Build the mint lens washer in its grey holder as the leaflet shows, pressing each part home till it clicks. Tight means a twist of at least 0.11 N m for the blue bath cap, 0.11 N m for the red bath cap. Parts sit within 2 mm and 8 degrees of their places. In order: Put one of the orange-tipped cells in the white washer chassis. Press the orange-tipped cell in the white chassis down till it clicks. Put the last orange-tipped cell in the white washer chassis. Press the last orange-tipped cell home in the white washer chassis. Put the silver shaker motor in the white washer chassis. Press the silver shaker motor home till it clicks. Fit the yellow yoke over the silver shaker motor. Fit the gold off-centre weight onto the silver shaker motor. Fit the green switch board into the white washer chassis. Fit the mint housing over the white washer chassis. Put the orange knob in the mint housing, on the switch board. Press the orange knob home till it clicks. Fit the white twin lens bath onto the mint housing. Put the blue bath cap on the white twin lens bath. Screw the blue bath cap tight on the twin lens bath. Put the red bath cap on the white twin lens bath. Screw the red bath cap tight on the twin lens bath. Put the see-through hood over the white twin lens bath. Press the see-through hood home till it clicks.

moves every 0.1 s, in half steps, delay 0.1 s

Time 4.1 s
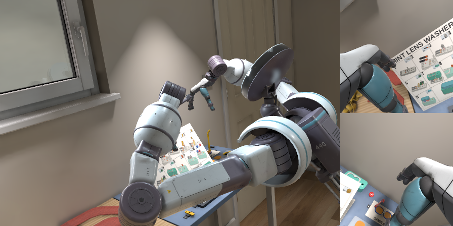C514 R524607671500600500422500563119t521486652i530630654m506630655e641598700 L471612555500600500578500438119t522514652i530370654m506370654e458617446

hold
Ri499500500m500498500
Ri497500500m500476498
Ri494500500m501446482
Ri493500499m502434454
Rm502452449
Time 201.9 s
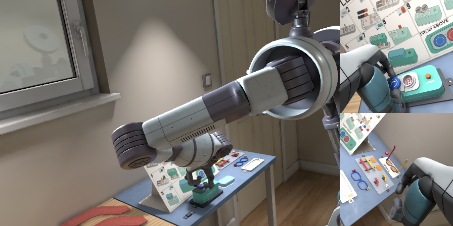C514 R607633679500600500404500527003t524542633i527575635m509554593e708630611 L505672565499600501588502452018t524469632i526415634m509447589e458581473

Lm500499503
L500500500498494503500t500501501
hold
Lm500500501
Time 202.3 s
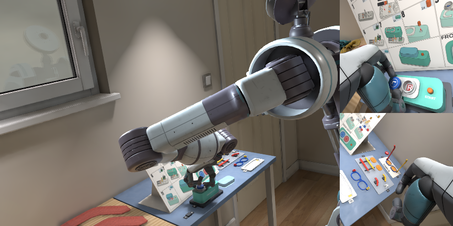C514 R607633679500600500404500527003t524542633i527575635m509554593e708630611 L505671565497600500599503489019t524469633i526414635m509446592e460587481

Lt500498500i500502500
L500500500500502500500t500495500i500505500
hold
L498500499500502500500i500499500
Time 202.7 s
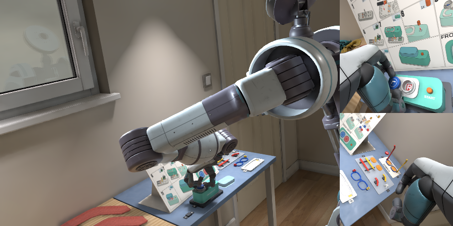C514 R607633679500600500404500527003t524542633i527575635m509554593e708630611 L505672565497600500599503489017t524468633i526416635m509446593e461588481

L500500500500508500500t500502500i500501500
L499500502498546499500t500500499i501504499m500500499e486462468
L499500502497588500500t500496498i501508497m500501496e476428434
L496498499497610500500t500493498i501509497e475410411
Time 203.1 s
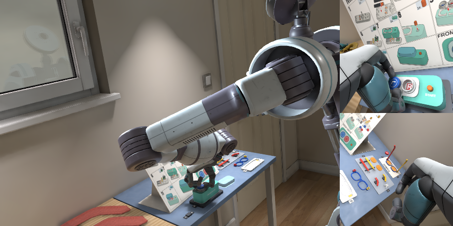C514 R607633679500600500404500527003t524542633i527575635m509554593e708630611 L505672566497600500597503476015t525467633i526417635m509446593e459585479

L498498499498612499500m500500496e481410406
L500498500500612497500t500492498i501508498m500500496
L499498502500608497500t500494498i501507498e493412434
L499498502500576497500t500498499i500503499m500501500e496440460
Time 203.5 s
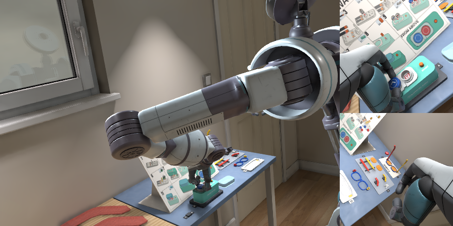C514 R607633679500600500404500527003t524542633i527575635m509554593e708631611 L505672566495600499553502415012t524465633i526419635m509446587e455568463

Lt500501500i500500499m500500503
Le504510481
L500496500501496498500t500501500i500499500
L501498498501464498500t500502500i500499500
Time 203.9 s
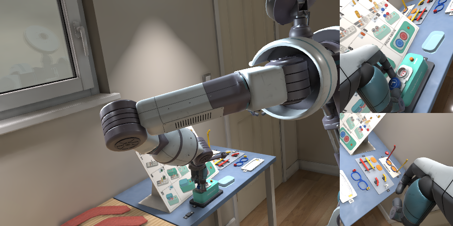C514 R607633679500600500404500527003t524542633i527575635m509554593e708630611 L505672566496600500522501402014t524466633i526418635m509447589e455561458

L501500498503422500500t500503500i500498499
L502502497503396500500e510588551
L501500498503390502500t501500500
L502500501503390502500e517584598
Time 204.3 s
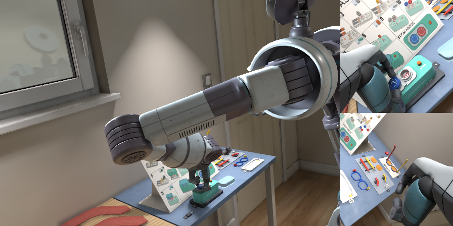C514 R607633679500600500404500527003t524542633i527575635m509554593e708630611 L505672565498600500562501422018t524469633i526416634m509447589e457573461

L503502500503388502500t500499500i500499501e520576610
L503500500500412503500t500497500i500502501m500499504
L503500500498456503500t499495500i500504501
hold
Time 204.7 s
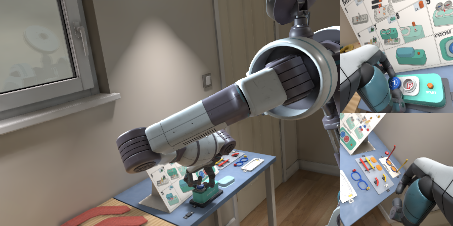C514 R607633679500600500404500527003t524542633i527575635m509554593e708630611 L505671565498600502597502478017t525468633i526415635m509446589e460587478

Lt500499500i500499500
L500500500499526502500t500500499i500502499m500500499
L499500502497568500500t501496498i501506498m500500496e479442453
L497500500497600500500t501494497i502509497e474414423
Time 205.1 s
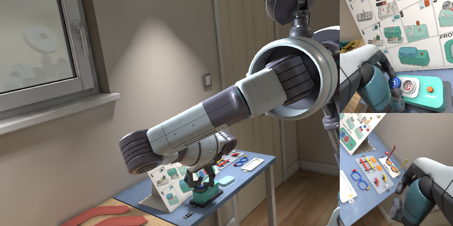C514 R607633679500600500404500527003t524542633i527575635m509554593e708630611 L505671565497600500599503487014t524465634i526416635m509446593e460588479

L497498500497612500500m500500496
L500498500498614499500t500492498i501508498m500500496e485412406
L499498502500612497500m500500496e490410424
L499498502500594497500t500496499i500505499m500500499
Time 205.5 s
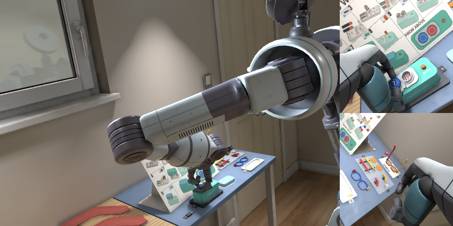C514 R607633679500600500404500527003t524542633i527575635m509554593e708630611 L505672566495600499561502421012t525465633i526419635m509445587e456571464

L500498500500554497500t501500499i501501499m500500502
L500500500t501501499i501499499m500500503e502496480
Le505516479
L500500500501482498500t500501500i500499500
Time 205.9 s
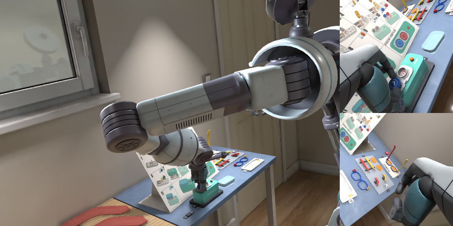C514 R607633679500600500404500527003t524542633i527575635m509554593e708630611 L505672566496600500522500402014t525466633i526418635m509446588e455562457

L501500498503442500500t500502500i500499500
L501500498503408500500t499503500i499498500e510578539
L501500498504392501500t500502500e510584569
L503500500503390502500
